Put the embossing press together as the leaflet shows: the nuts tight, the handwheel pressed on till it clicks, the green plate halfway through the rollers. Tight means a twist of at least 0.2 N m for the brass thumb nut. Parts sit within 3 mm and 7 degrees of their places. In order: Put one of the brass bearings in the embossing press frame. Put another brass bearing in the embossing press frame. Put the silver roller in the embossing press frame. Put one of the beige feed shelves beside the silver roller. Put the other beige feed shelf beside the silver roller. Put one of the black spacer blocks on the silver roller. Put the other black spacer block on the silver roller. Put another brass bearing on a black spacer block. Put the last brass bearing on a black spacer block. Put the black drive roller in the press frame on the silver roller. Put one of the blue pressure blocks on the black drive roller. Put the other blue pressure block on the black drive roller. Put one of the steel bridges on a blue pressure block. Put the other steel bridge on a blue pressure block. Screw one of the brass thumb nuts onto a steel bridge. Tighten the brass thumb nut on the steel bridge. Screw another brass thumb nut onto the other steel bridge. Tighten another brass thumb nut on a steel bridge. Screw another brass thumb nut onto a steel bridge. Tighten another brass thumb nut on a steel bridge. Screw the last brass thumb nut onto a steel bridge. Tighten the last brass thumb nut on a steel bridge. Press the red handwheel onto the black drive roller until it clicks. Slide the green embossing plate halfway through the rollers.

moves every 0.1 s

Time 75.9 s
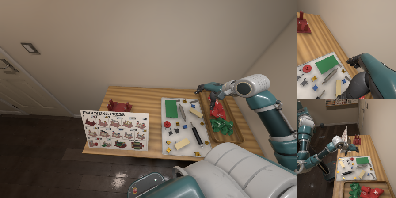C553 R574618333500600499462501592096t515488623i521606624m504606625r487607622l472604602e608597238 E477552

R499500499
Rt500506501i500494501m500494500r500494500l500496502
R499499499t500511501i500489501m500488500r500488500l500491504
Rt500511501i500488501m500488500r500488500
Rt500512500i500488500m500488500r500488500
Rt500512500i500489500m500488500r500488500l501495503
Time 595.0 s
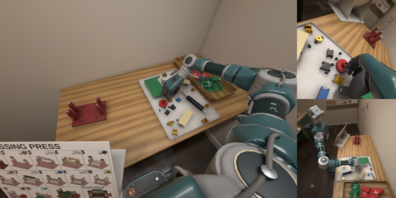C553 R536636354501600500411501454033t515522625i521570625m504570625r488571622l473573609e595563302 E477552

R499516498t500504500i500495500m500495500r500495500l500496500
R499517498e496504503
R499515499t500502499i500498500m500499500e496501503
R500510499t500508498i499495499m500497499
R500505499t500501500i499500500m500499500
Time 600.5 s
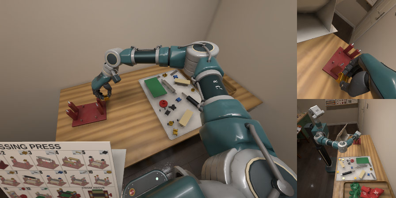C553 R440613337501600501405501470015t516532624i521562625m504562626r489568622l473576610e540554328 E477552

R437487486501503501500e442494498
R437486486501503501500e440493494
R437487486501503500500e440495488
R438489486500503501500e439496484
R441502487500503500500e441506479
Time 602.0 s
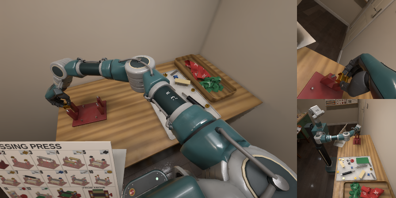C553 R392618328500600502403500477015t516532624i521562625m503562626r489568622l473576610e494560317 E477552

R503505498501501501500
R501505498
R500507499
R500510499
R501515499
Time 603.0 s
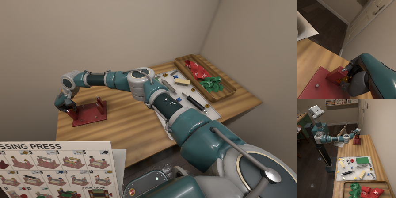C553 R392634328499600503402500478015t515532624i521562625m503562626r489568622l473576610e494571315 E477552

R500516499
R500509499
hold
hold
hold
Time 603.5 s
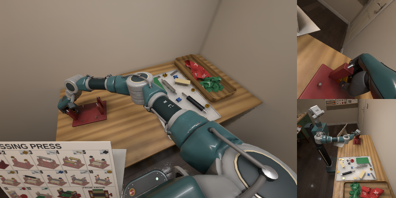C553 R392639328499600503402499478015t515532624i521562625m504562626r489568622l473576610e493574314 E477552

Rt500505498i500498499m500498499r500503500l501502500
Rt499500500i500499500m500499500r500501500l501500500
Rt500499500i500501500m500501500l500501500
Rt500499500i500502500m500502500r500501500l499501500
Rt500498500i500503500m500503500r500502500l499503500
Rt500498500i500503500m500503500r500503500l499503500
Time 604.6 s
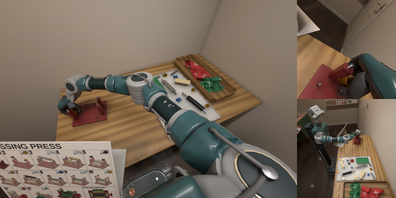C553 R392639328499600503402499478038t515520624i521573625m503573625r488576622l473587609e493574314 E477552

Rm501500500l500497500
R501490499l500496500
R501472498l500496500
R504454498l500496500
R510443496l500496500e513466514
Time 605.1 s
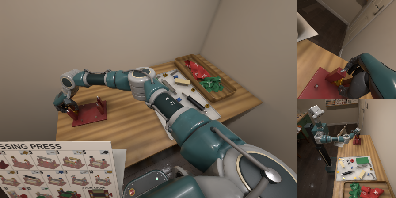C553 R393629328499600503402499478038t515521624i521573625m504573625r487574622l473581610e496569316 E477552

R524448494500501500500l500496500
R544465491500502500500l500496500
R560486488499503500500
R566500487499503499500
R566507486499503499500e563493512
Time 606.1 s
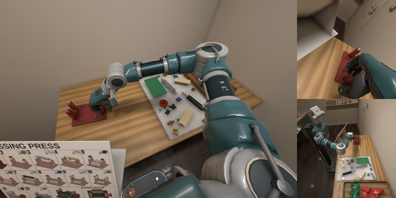C553 R449616316498600502401499488038t515521624i521573625m504573625r487574622l473576609e554555326 E477552

R565510487499504499500
R565509487499504499500
R565510486500503499500
R565509486500503498500
R565509487499503498500e563501452
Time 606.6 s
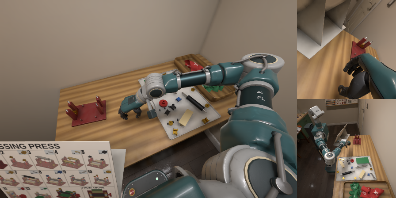C553 R482621310499600502400499494038t515521624i521573625m504573625r487574622l473576609e587556311 E477552

R565509487499504499500e560499443
R565509487499504499500
R565509486499503499500
R564509487499502499500
R563510487500502499500
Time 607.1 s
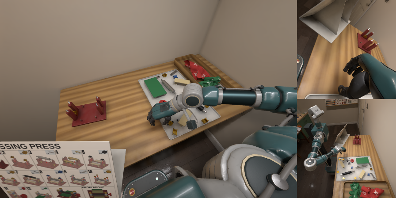C553 R516626303499600500400499501038t515521624i521573625m504573625r487574622l473576609e613556277 E477552

R556512489500502499500e522495434
R543516491e513497452
R526515495499501499500e506499474
R511508498
hold
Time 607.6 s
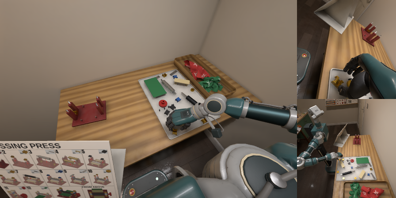C553 R535632299500600499400500503038t515521624i521573625m504573625r487574622l473576609e619554256 E477552

hold
hold
hold
hold
R498501500
hold
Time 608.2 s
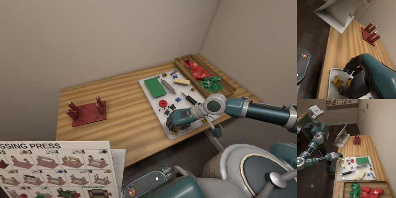C553 R535633299500600499400500503038t515521624i521573625m504573625r487574622l473576609e619554256 E477552

R499500500
hold
hold
R499509500501501500500t500502500i500498500m500497500r500498500l500499500
R499519501501502500500t500504500m500499500l500498500
R499522500t500501500m500498500l500499500
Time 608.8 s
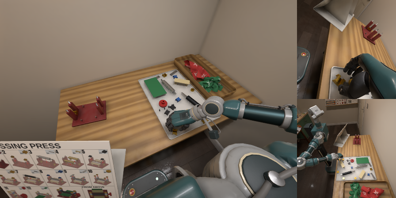C553 R535638300500600500400500505034t515523624i521571625m504572625r487572622l473574609e619554258 E477552

R499520500t500504500i500498500l500498500
R499515500t499500500i500499500l500499500
R499511499
R499505499t500499500i500501500
Rt500499500
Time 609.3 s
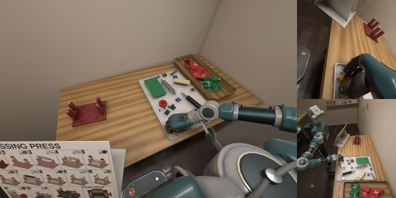C553 R535644300500600500400500505033t515523624i521571625m504571625r487572622l473573609e618555262 E477552

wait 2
Rt500505500i500495500m500495500r500494500l500496500
hold
Ri500495500m500495500r500494500l500496500
Rt500504500i500495500m500495500r500494500l500495500
Rt500504500i500495500m500495500r500494500l500495500
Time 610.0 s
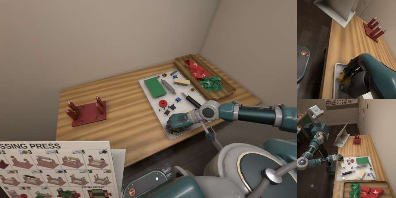C553 R535644300500600500400500505021t515528624i521565626m504564625r487563622l473567610e618555262 E477552

Rt500499500i500500499m500495500r500494500l500495500
Ri500502500m500495500r500494500l500494500
Rt501506498i500497499m500499499r500497500l500494500
Rt501514497i500492499m500500499
Rt501519495i500490498m500499499
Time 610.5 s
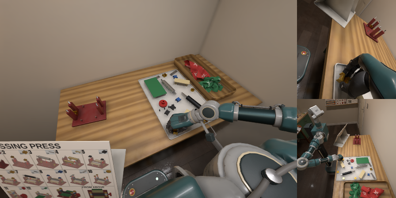C553 R535644300500600500400500505016t515531624i521563625m504562625r487557622l473559610e618555262 E477552

Rt501515496m500496498
Rt501508498i499493498
Rt501509498i499494498m500497499
Rm500497499
hold
Rr501503500l500504500
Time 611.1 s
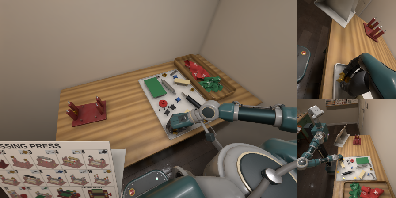C553 R535643300500600500400500505015t515532624i521563625m504562625r487557622l473559610e618555262 E477552

Rl499506501
Rr501503500l500506501
Rr501503500l500506501
Rr500503500l500506500
Rt501509497r500504500l500507500
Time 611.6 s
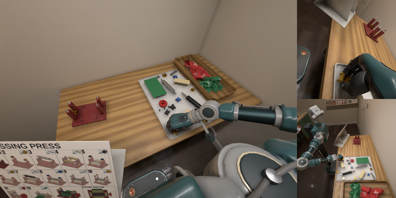C553 R535643300500600500400500505015t515532624i521563625m504562625r489562622l472569611e618555262 E477552

Rr500504500l500507500
Rr500504500l501507500
hold
hold
R490488502
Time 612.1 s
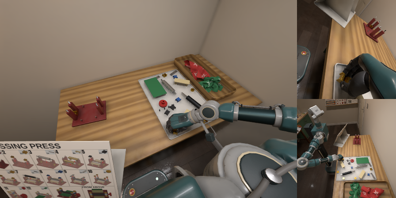C553 R535643300500600500400500505015t515532624i521563625m504562625r489567622l473577611e618555262 E477552

R478477506500499500500
R461475512500497500500
R447480516500496500500
R439483519500495500500
R439484519500494500500
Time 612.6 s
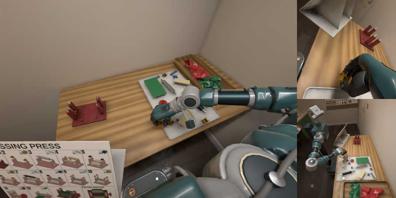C553 R512633308501600500400501498015t515532624i521563625m504562625r489567622l473577611e610557283 E477552

R439484519501494500500e458499562
R439483518501494500500e454494557
R440482518501494500500
R440483517500493500500
R440483518501493501500
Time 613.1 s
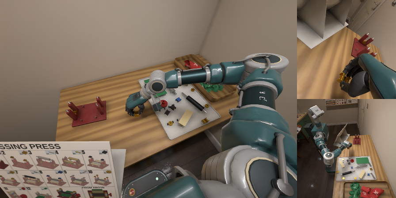C553 R481624318501600500401501486015t515532624i521563625m504562625r489567622l473577611e585556312 E477552

R440484518501494501500
R440483518501494501500e444496527
R440483518500494500500e442496523
R440483519500494500500
R440485518501494500500
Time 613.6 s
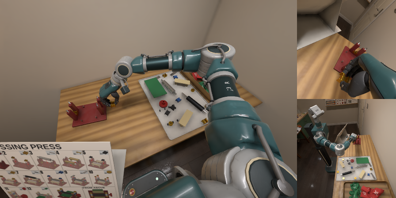C553 R450617329501600500403501476015t515532624i521563625m504562625r489567622l473577611e555554326 E477552

R441487518501495501500e441502509
R444493517501496501500e441502504
R458506513
R473518508501498500500
R489516503
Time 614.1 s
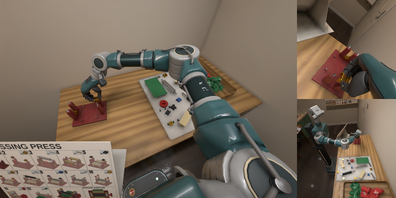C553 R429619337502600501405502470015t515532624i521563625m504562625r489567622l473577611e530557328 E477552

hold
hold
hold
hold
hold
R499503499500501501500
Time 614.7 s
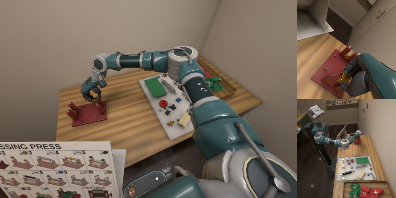C553 R428619337501600502405501470015t515532624i521563625m504562625r489567622l473577611e529558327 E477552

R499505499499502501500
R500506499
R500505499
R500507498
R500510498
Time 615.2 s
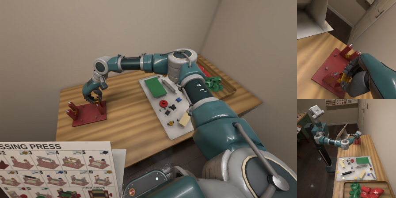C553 R428622337500600501404500471015t515532624i521562625m504562625r489567622l473577611e529560327 E477552

R499516498
R499522499
R499522499
R499523499
R499523499e495511498
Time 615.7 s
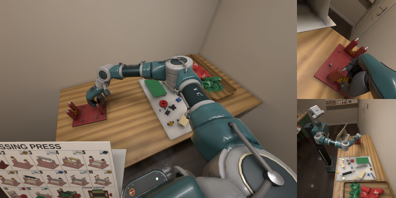C553 R428634337500600500404500471015t515532624i521562625m504562625r489567622l473577611e528566327 E477552

R499522499
R499515499
R499509499
R499503499
hold
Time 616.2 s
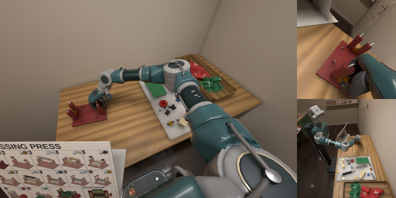C553 R428640337500600501404500471015t515532624i521562625m504562625r489567622l473577611e526570326 E477552

hold
Rt500505499i500497500m500499500r500503500l500502500
Rt500501500i500501500m500501500r500499500l500499500
Rt500499500r500501500l500501500
Rt500499500i500502500m500502500r500501500l500501500
Rt500498500i500502500m500503500r500503500l500502500
Rt500497500i500503500m500503500r500503500l501501501
Rt499491500i500508500m500508500r500507500l499510499
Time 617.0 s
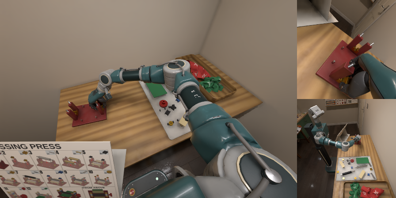C553 R428640337500600501404500471022t516528624i521565625m504565625r489570622l473580611e527570326 E477552

Rt499490500r499504500
Rt499493500m500506500r499502500
Rt500499500i500502500
Rm500501500l499502499
Rl500500499
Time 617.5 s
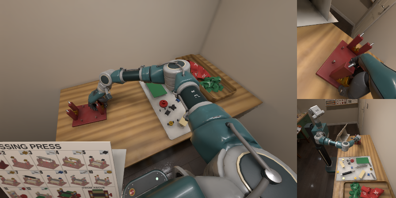C553 R428640337500600501404500471037t515521624i521572625m504573625r488574622l472588610e527570326 E477552

R500490499l500497500
R500473498l501494500
R501455498l499498499
R502443499500501500500l499500499e507469504
R511442503500509500500l500495498e517462504
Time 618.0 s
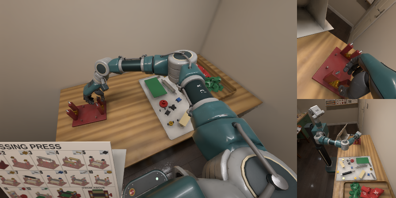C553 R429621337500600501404500473037t515521624i521573625m504573625r488574622l473581610e530561327 E477552

R525448509500520499500l499499499e532459502
R540465517500530499500l499498499e547462498
R550486522500536500500l499498500
R554502523499539500500l500497500
R552510523499540500500
